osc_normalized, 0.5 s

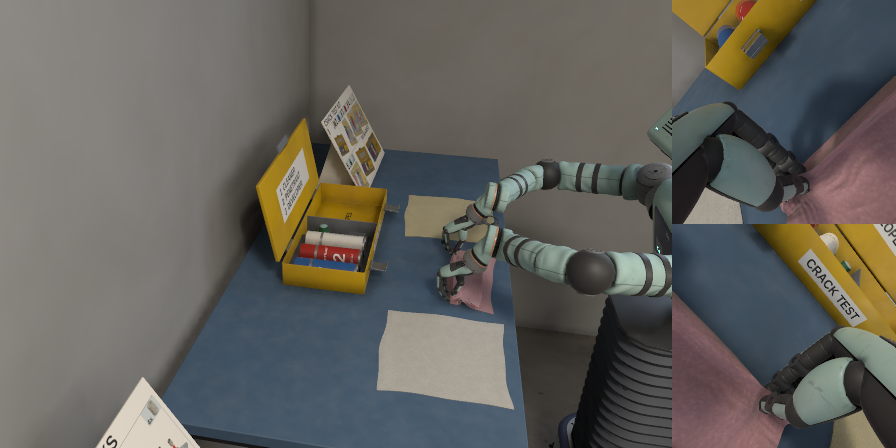R 640 -106 14, 1 1 -100, 100 1 1, 0, tips 14 32 105, 18 42 105, 4 42 105. L 645 114 13, 0 0 -100, -100 -1 0, 0, tips 13 -28 104, 17 -38 104, 4 -39 106. Base. Camera 696 1449 946, 16 -86 -49, -98 -19 2

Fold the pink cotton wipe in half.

[-0.007, -0.001, 0.053, 0.000, 0.000, 0.000, 1.00, 0.000, 0.000, 0.000, 0.000, 0.000, 0.000, 0.000, 0.000, 0.000, -0.006, 0.002, 0.051, 0.000, 0.000, 0.000, 1.00, 0.000, 0.000, 0.000, -0.007, -0.001, -0.006, 0.000, 0.000, 0.000, 0.000, 0.000, 0.000]
